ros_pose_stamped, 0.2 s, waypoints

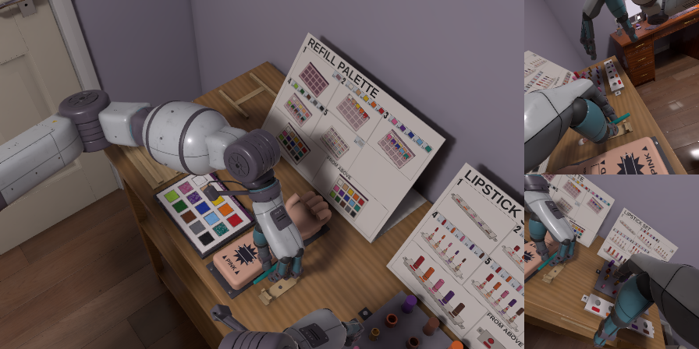R 626 -299 181, 0 0 -100, 100 0 0, 119, tips 21 -14 152, 30 130 154, 6 130 155. L 690 -95 88, -16 -4 -99, -16 99 -2, 4, tips 22 -46 153, 30 -70 154, 6 -71 155. Camera 402 -493 1083, 33 49 -81, 83 -55 0
right_pose: {position: {x: 0.6262, y: -0.2993, z: 0.1811}, orientation: {x: -0.707, y: -0.707, z: 0.000, w: 0.000}}
right_gripper: {position: 0.1190}
right_thumb: {thumb_x: 0.0213, thumb_y: -0.0135, thumb_z: 0.1519}
right_index: {index_x: 0.0300, index_y: 0.1296, index_z: 0.1536}
right_middle: {middle_x: 0.0057, middle_y: 0.1302, middle_z: 0.1545}
left_pose: {position: {x: 0.6899, y: -0.0952, z: 0.0877}, orientation: {x: 0.080, y: -0.993, z: 0.016, w: 0.084}}
left_gripper: {position: 0.0039}
left_thumb: {thumb_x: 0.0215, thumb_y: -0.0459, thumb_z: 0.1526}
left_index: {index_x: 0.0295, index_y: -0.0696, index_z: 0.1543}
left_middle: {middle_x: 0.0060, middle_y: -0.0709, middle_z: 0.1546}

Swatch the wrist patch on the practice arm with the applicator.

right_pose: {position: {x: 0.6259, y: -0.2986, z: 0.1814}, orientation: {x: -0.707, y: -0.707, z: 0.000, w: 0.000}}
left_pose: {position: {x: 0.6758, y: -0.0588, z: 0.1196}, orientation: {x: 0.112, y: -0.976, z: 0.035, w: 0.182}}
left_gripper: {position: 0.0000}
left_thumb: {thumb_x: 0.0243, thumb_y: -0.0727, thumb_z: 0.1414}
left_index: {index_x: 0.0287, index_y: -0.0521, index_z: 0.1465}
left_middle: {middle_x: 0.0066, middle_y: -0.0605, middle_z: 0.1496}
